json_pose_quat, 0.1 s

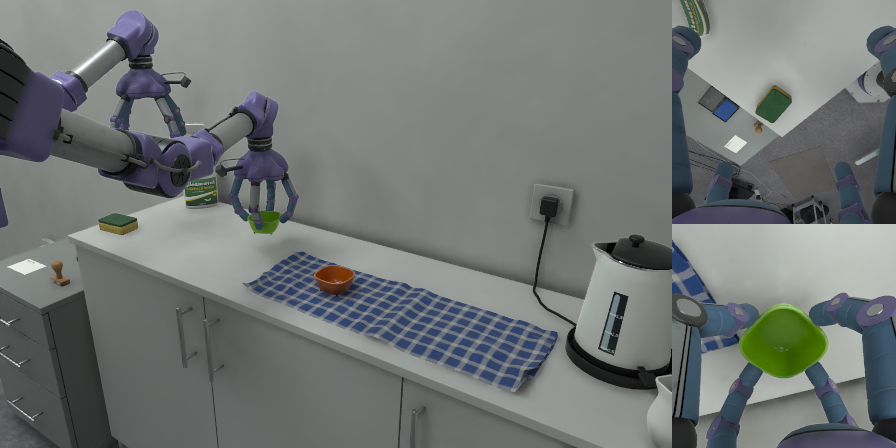R 770 -153 98, 4 1 -100, 95 30 4, 77, tips 0 -48 178, 48 0 178, 0 49 178, -49 0 178. L 753 194 274, 0 0 -100, -16 -99 0, 195, tips 0 110 179, 110 0 179, 0 -110 179, -110 0 179. Camera -331 -893 600, 84 41 -37, 44 -90 0
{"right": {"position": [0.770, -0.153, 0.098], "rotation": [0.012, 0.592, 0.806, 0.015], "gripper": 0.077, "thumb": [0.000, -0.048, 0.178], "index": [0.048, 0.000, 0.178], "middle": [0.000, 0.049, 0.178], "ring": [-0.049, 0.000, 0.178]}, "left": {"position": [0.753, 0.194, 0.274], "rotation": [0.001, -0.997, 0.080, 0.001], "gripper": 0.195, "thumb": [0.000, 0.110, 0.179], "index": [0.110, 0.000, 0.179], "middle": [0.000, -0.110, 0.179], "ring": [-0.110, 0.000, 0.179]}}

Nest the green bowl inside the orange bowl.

{"right": {"position": [0.754, -0.187, 0.098], "rotation": [0.012, 0.616, 0.787, 0.014], "gripper": 0.063, "thumb": [0.000, -0.040, 0.176], "index": [0.037, 0.000, 0.175], "middle": [0.000, 0.037, 0.175], "ring": [-0.038, 0.000, 0.175]}}
